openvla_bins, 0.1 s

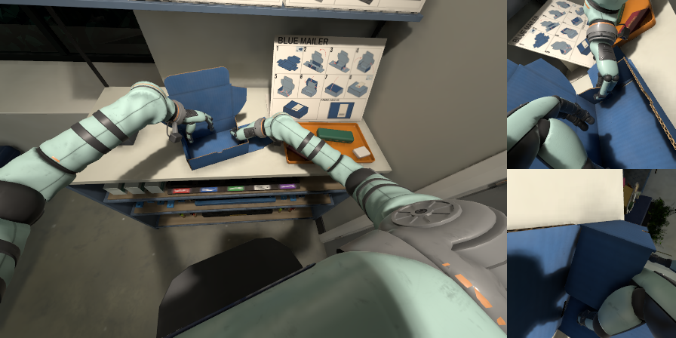R -64 -151 667, -42 -39 82, -86 44 -24, 0, tips 12 34 103, 17 44 106, 3 42 105. L -176 -118 572, -9 45 89, -70 60 -38, 66, tips 12 0 104, 17 -78 106, 3 -78 106. Base. Camera 530, 6 -51 -86

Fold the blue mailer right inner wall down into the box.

128 128 128 128 128 128 0 128 128 128 128 128 128 128 128 128 131 135 141 125 127 125 208 128 128 128 128 128 128 128 128 128 128 128 128
